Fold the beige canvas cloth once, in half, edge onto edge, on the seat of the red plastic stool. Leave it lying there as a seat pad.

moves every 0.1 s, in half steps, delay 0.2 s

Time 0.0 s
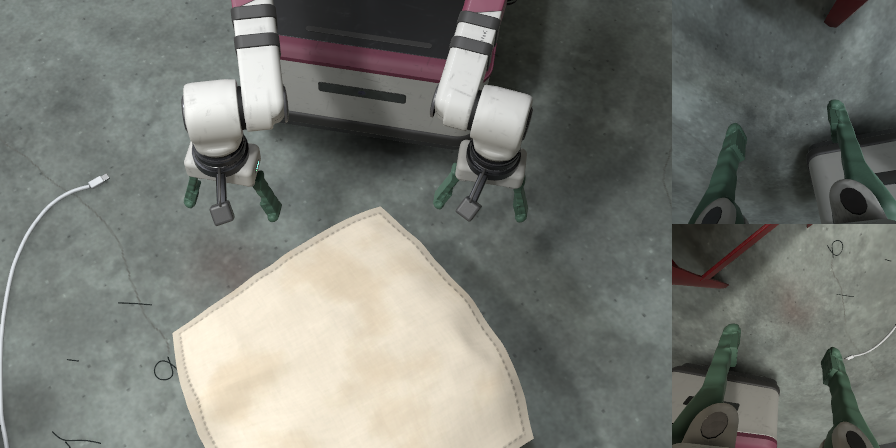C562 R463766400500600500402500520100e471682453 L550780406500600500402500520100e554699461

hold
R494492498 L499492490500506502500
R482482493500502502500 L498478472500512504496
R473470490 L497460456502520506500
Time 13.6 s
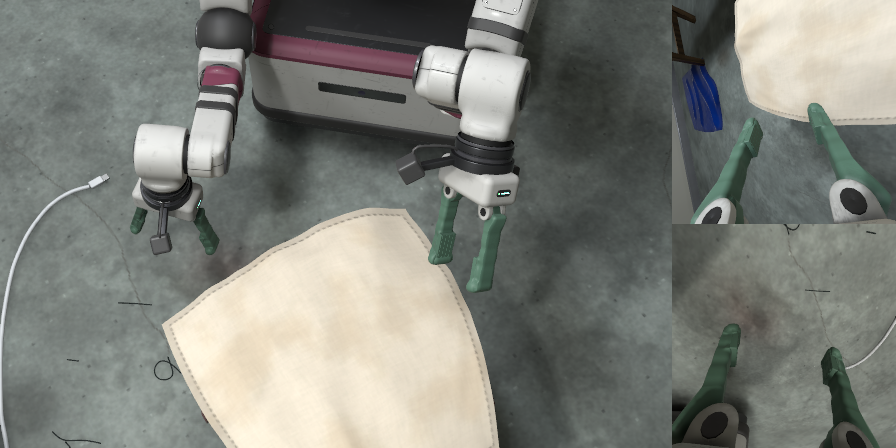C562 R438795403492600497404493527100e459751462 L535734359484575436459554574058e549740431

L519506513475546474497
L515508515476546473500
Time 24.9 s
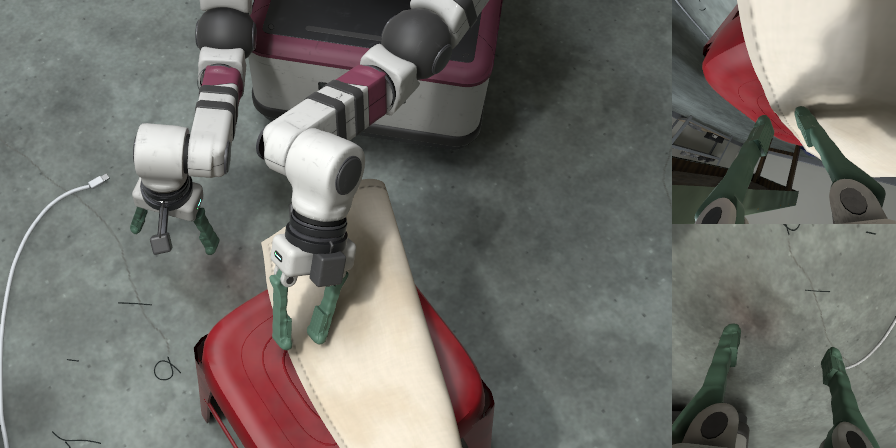C562 R438794403492600497404493527100e459751462 L487749344483579441586541530029e524718429

L483510479499506510500
L483510479499508510500
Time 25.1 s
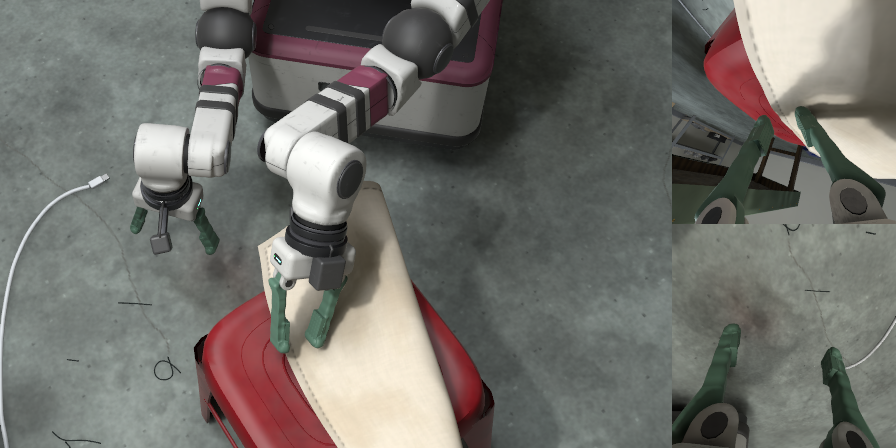C562 R438794403492600497404493527100e459751462 L486749343481578441586543529029e524718429

L487510481499506510500
L491512487500504506500
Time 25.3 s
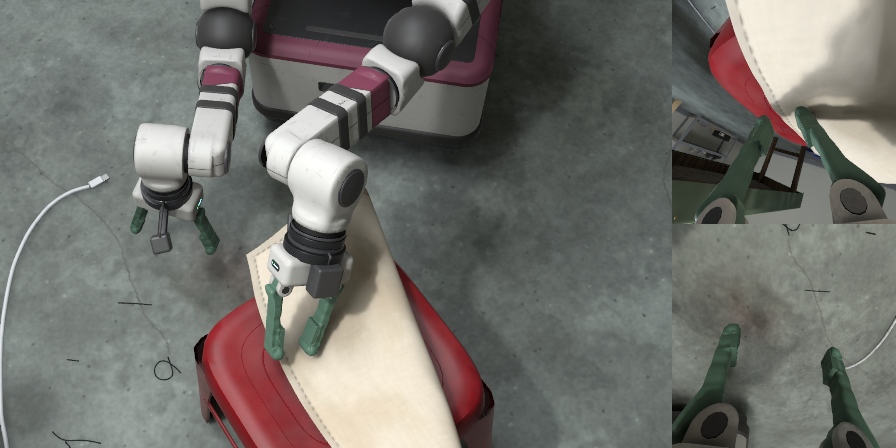C562 R438794403492600497404493527100e459751462 L484749340475577441584547526029e525714427

hold
hold
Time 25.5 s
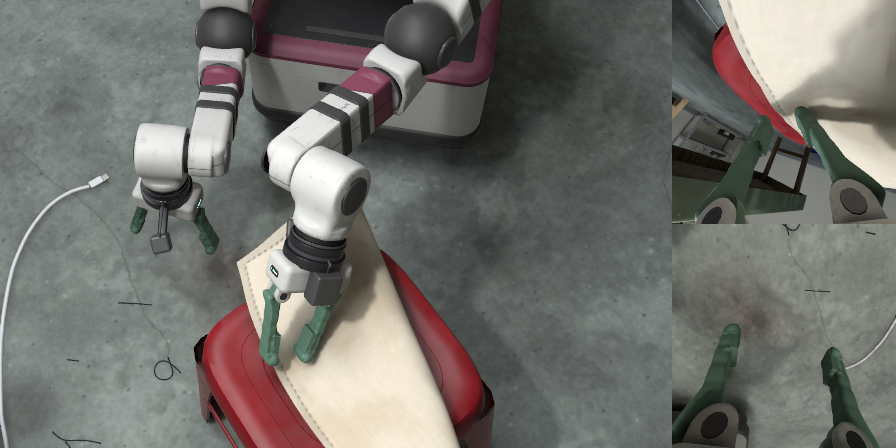C562 R438794403492600497404493527100e459751462 L483749339473576441584549524029e525711426

hold
L504490500508490504512
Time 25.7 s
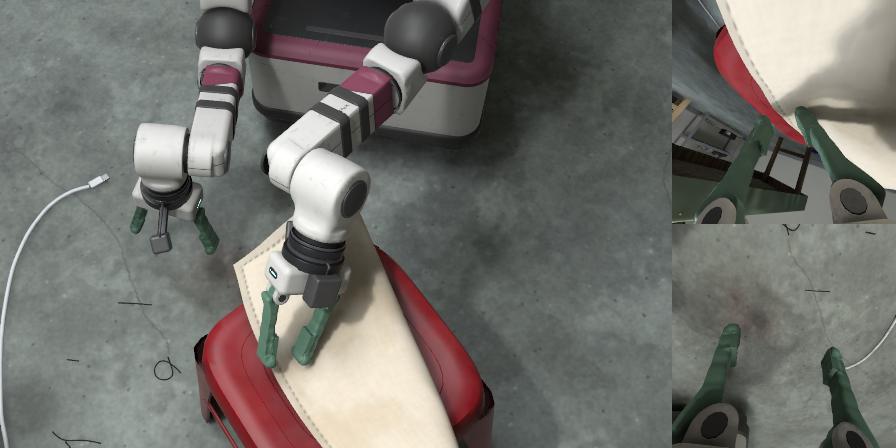C562 R438794403492600497404493527100e459751462 L483749338473576441584549524029e525711426

L508478502515478509524
L520470507521466513500
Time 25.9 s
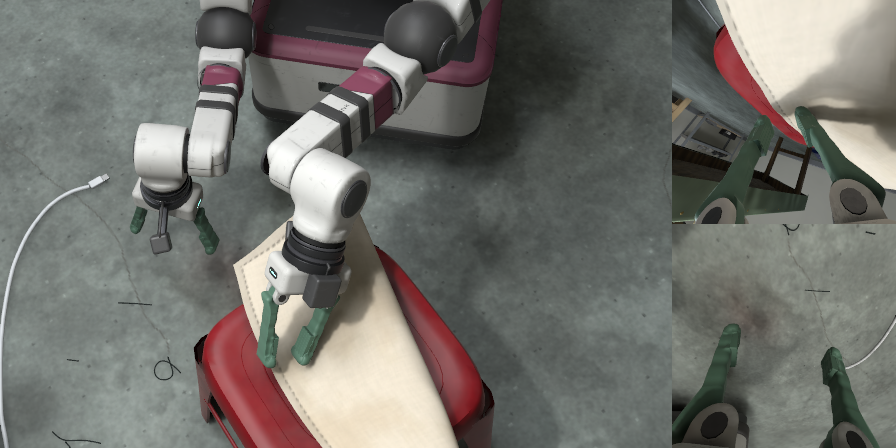C562 R438795403492600497404493527100e459751462 L483748339473577442582549528030e524710425

L531472512527458516535
L539478514531454518500
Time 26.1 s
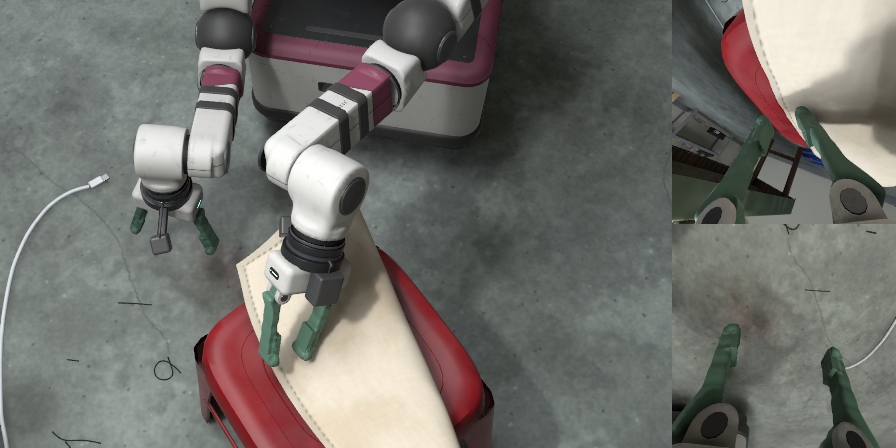C562 R438795403492600497404493527100e459751462 L484746339475579444578550537030e524708425

L545482517533452518539
L547486519533450518500
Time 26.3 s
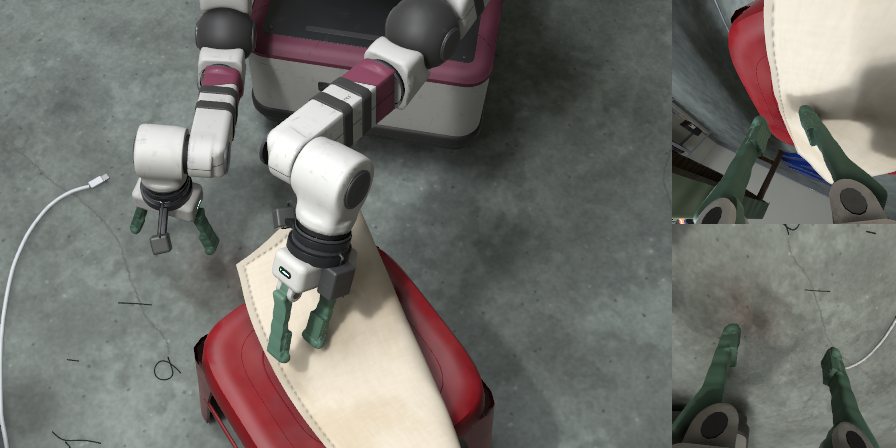C562 R438795403492600497404493527100e459751462 L489742341480585451564550559047e525705423

L547486519533450518533
L545492519535450518500
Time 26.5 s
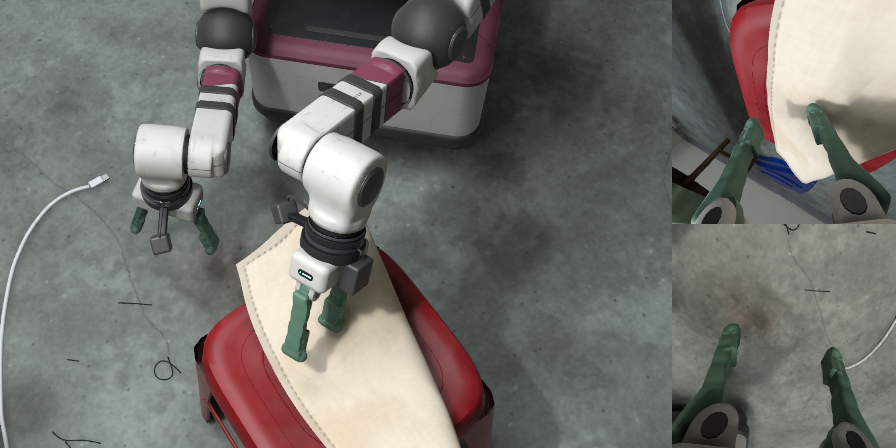C562 R438795403492600497404493527100e459751462 L494741343483589458547545576065e528704421

L547500519535450518527
L547508519533452518500
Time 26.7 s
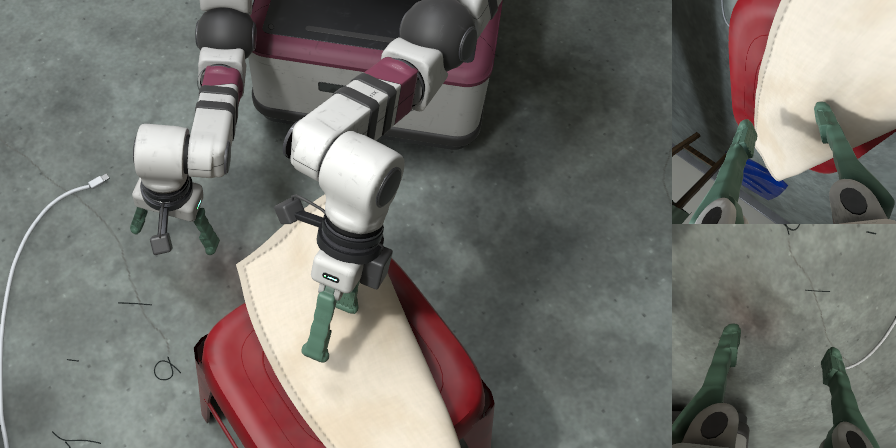C562 R438795403492600497404493527100e459751462 L499740345483593466528537588083e530702419

L547512519533452518500
L547514521533450518500
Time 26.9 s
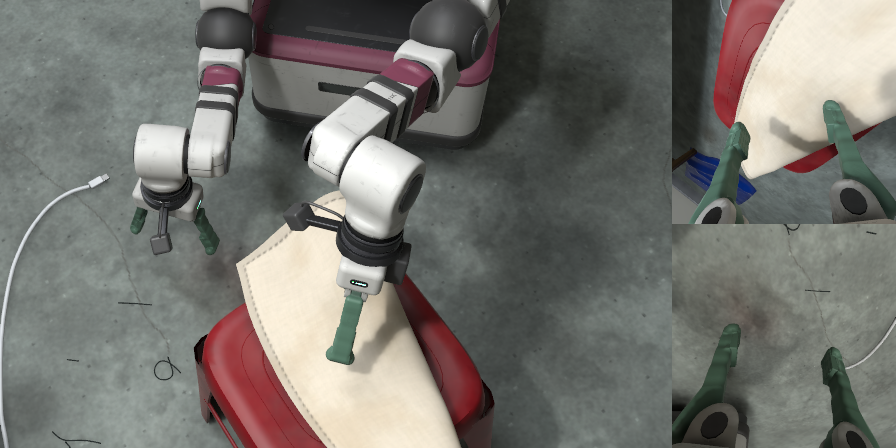C562 R438795403492600497404493527100e459751462 L504741347482595475509527596100e533702417

L545516519533452518500
L535534514525464514500
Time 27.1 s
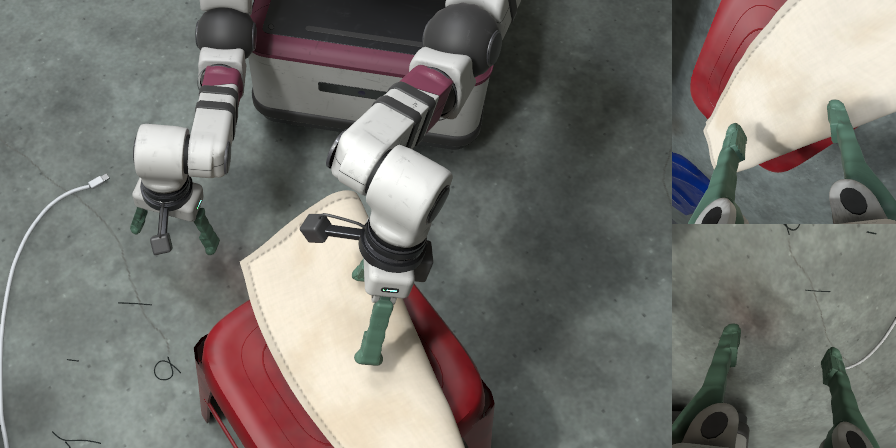C562 R438795403492600497404493527100e459751462 L509742349479596483489515598100e537703416

L521548511518476507500
L510548507510488505500
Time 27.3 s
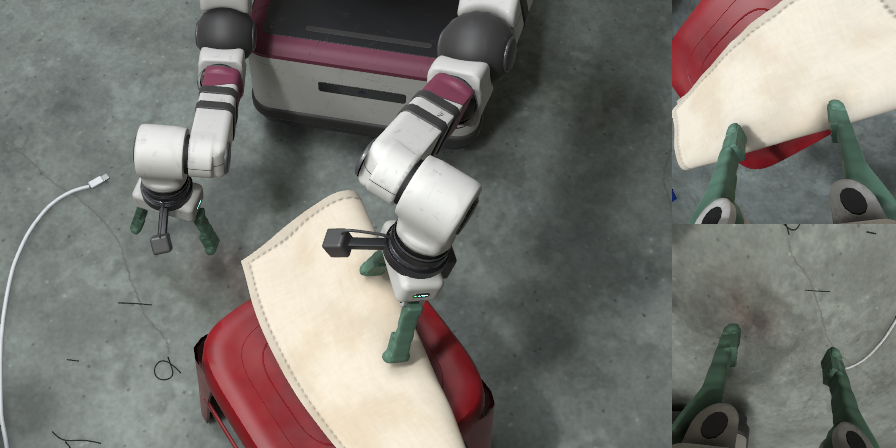C562 R438795403492600497404493527100e459751462 L513744350476597489476506597100e540704415

L504536502
L500524500
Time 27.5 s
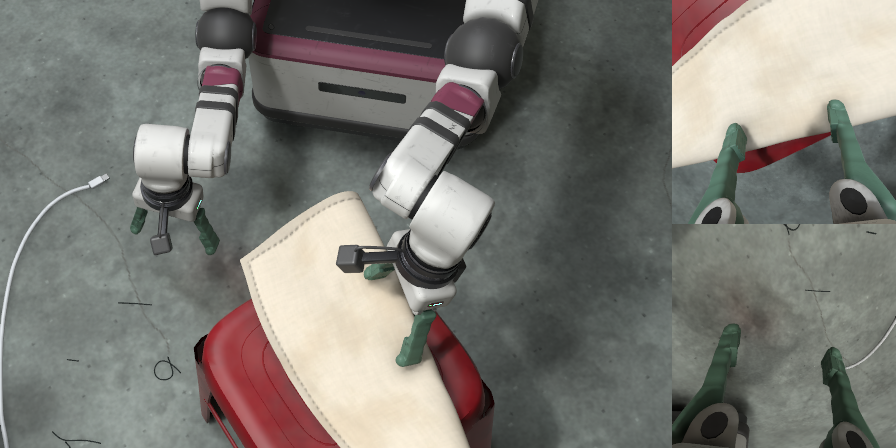C562 R438795403492600497404493527100e459751462 L515750351475597492469500595100e542706415

L500516500
hold
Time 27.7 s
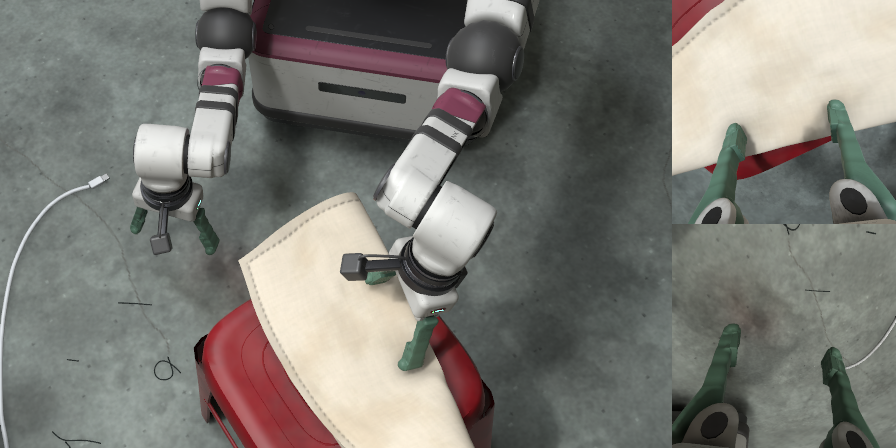C562 R438794403492600497404493527100e459751462 L515753351474596492468500595100e542708415

hold
L502498502502500498500
L502478502
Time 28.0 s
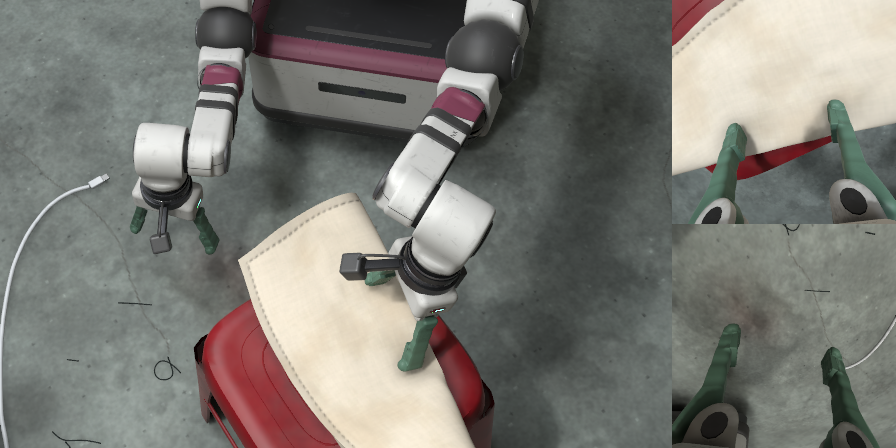C562 R438794403492600497404493527100e459751462 L515753351474596492469500595100e542708415

L500452500502498502500
L496432496502496508500
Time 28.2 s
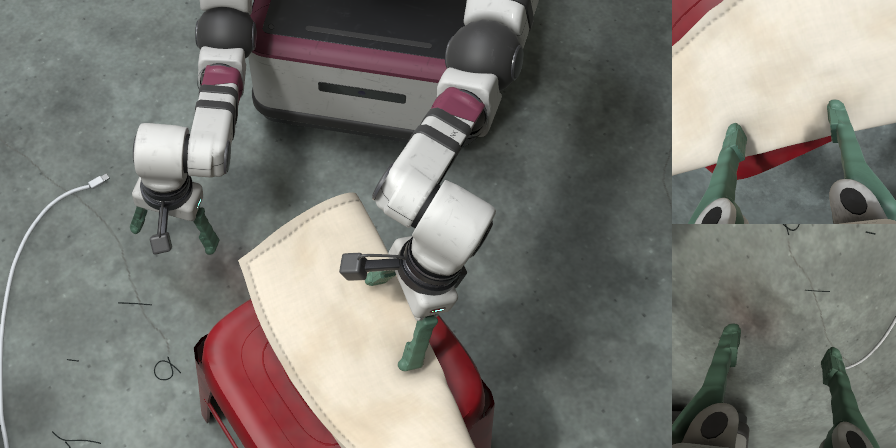C562 R438795403492600497404493527100e459751462 L515752351475597492468500595100e542708415

L488424491501492514500
L483420489503490520500
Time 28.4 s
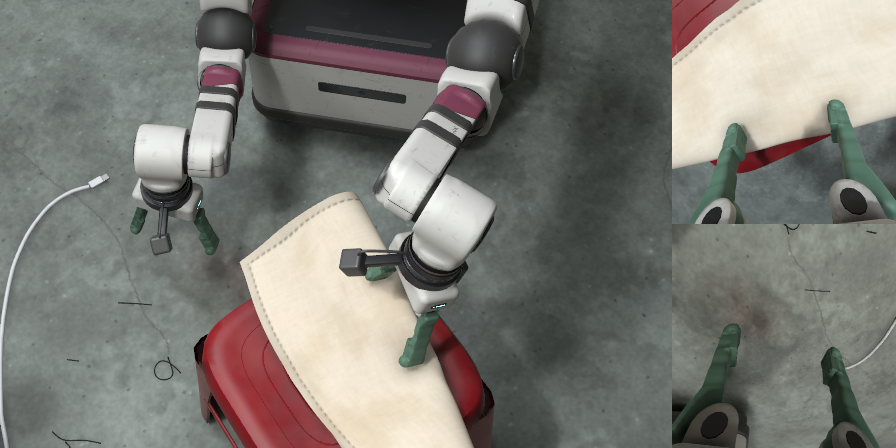C562 R438795403492600497404493527100e459751462 L515746351474596493467498595100e543704414

L479418489505488524500
L477418491505488524500
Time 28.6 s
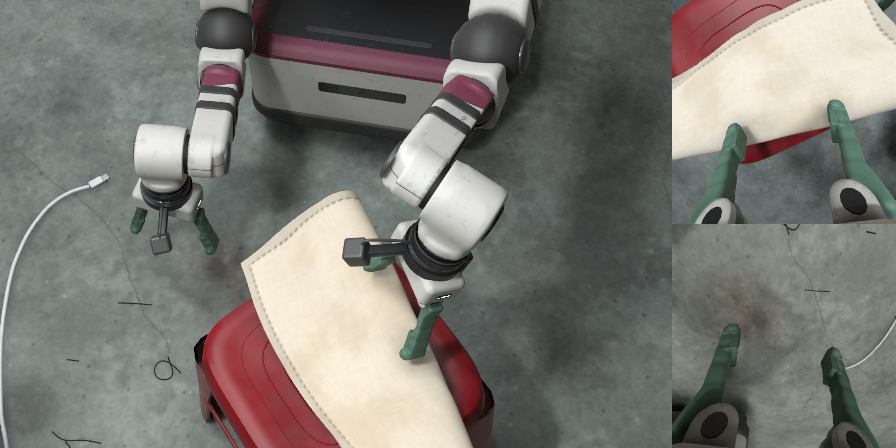C562 R438795403492600497404493527100e459751462 L513737350468595492464496593100e544699412

L480426493503490522500
L484438495503492520500
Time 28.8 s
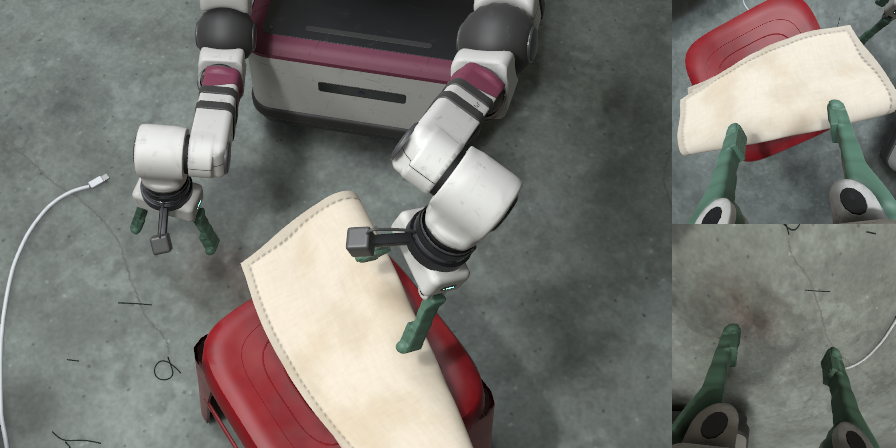C562 R438795403492600497404493527100e459751462 L511728349460591492460491591100e545693412

L488454495503494514500
L492470500502496508500
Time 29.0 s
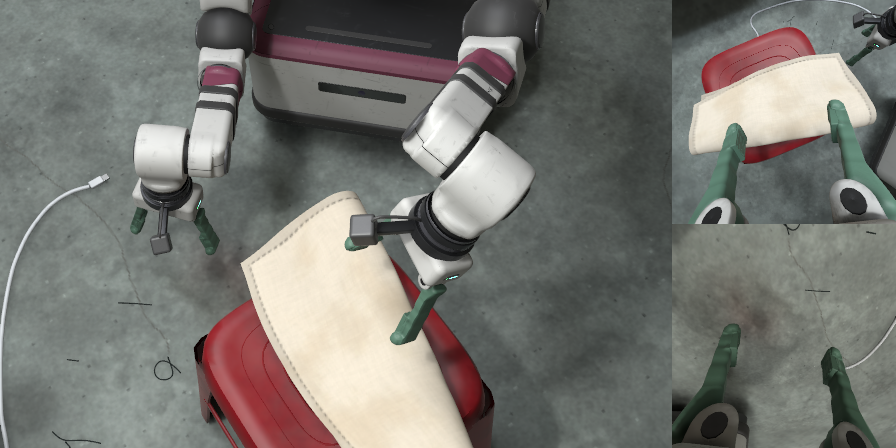C562 R438795403492600497404493527100e459751462 L509722348455589492459487590100e546691411

L496484500
L500498500502500502500
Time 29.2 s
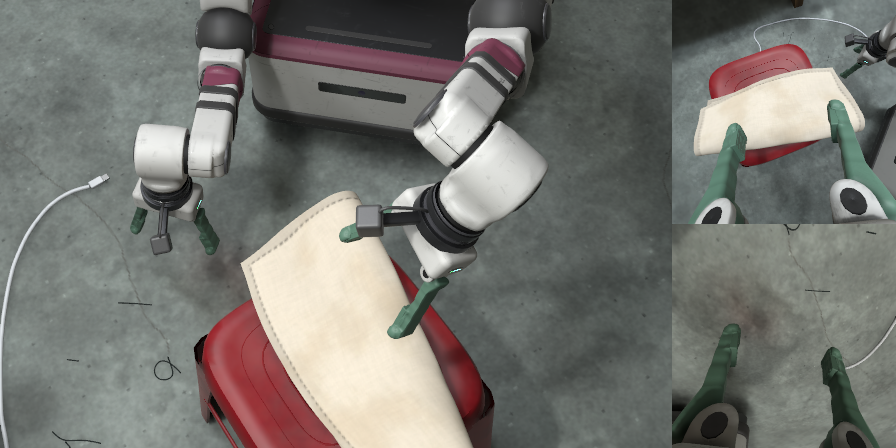C562 R438795403492600497404493527100e459751462 L508717348450586492457484589100e546687411

L500500500
hold
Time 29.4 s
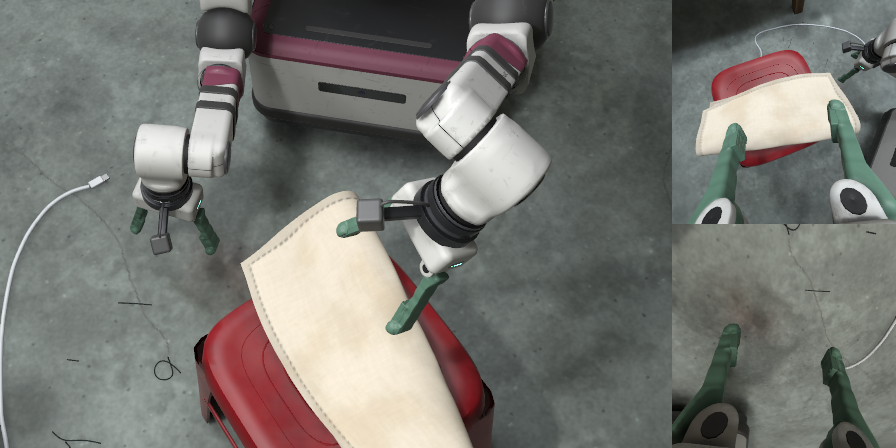C562 R438795403492600497404493527100e459751462 L508715348449585491457483589100e546686411

hold
hold
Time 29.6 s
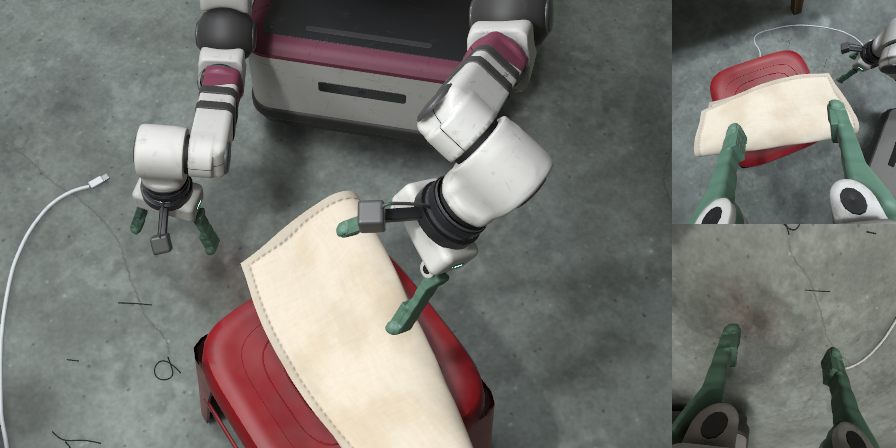C562 R438795403492600497404493527100e459751462 L508715348448585492457482588100e546685411

hold
hold
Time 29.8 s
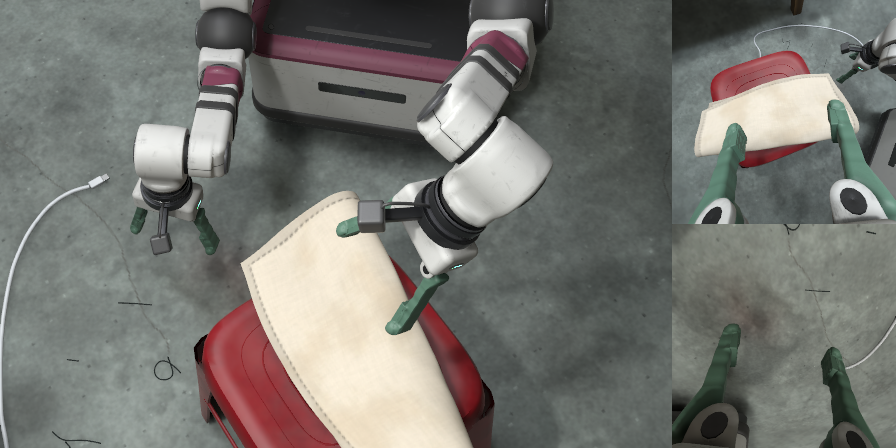C562 R438795403492600497404493527100e459751462 L508715348448585492457482589100e546685411

hold
hold
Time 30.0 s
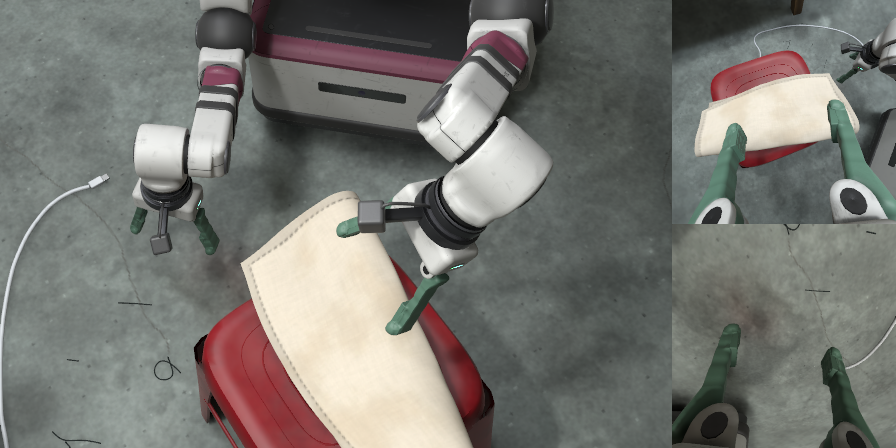C562 R438795403492600497404493527100e459751462 L508715348448585492457482589100e546685411

hold
hold
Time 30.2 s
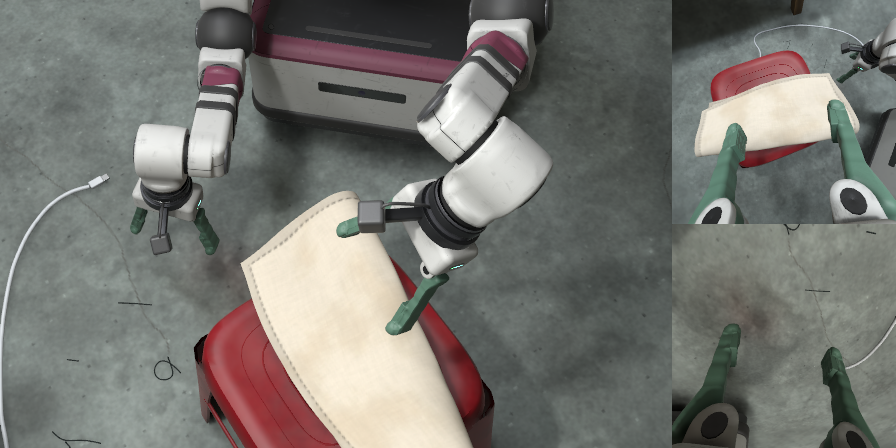C562 R438795403492600497404493527100e459751462 L508715348448585492457482589100e546685411

hold
hold
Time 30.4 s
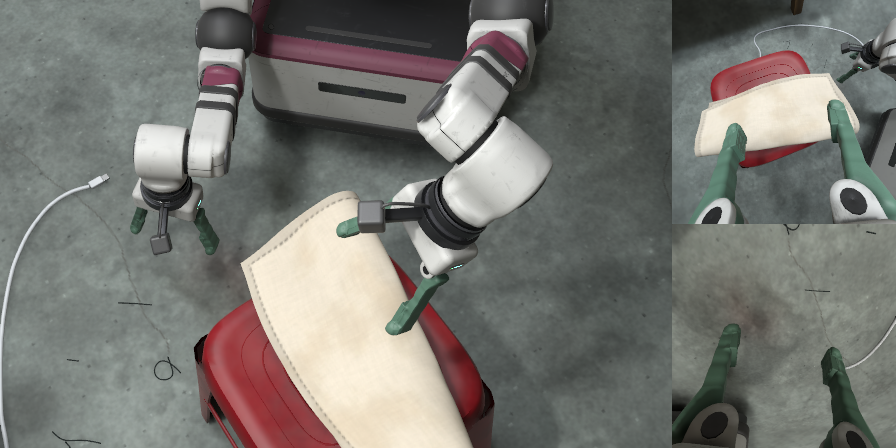C562 R438795403492600497404493527100e459751462 L508715348448585492457482589100e546685411

done
